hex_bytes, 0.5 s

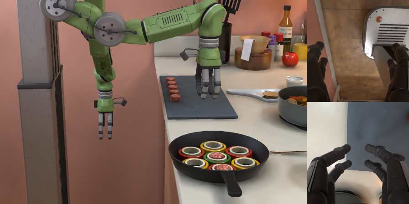R 172 463 1510, 0 100 -1, -17 1 99, 27, tips 19 -21 147, 18 22 147, -18 22 147, -18 -21 147. L -201 777 1987, 0 100 0, 4 0 -100, 126, tips 18 74 147, 18 -74 147, -18 -74 147, -18 74 147. Base. Camera 1455, 0 31 95, 100 0 0

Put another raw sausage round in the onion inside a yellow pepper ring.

A96CF882A800800800C928008008008008008008008008008008008007FC7FC801800800800000800800800800800800800800800800800800800800800
